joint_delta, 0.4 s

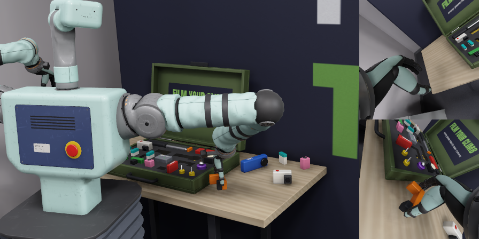R joints 13 97 -40 130 55 -33 48, 355 -330 55, 0 0 -100, 90 43 0, 65, tips 13 0 105, 18 79 107, 3 78 105. L joints 76 104 -52 130 108 -81 76, 416 311 311, 0 0 -100, -100 0 0, 44, tips 13 -11 105, 18 -68 106, 3 -68 106. Torso joints 282. Base. Camera -1307 -810 780, 90 33 -29, 32 -94 -6

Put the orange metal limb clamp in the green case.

R545619523545636532460485t500517500i500494502m500490499 L500499500500500499501501t500500500i500500500m500500500 B500500500
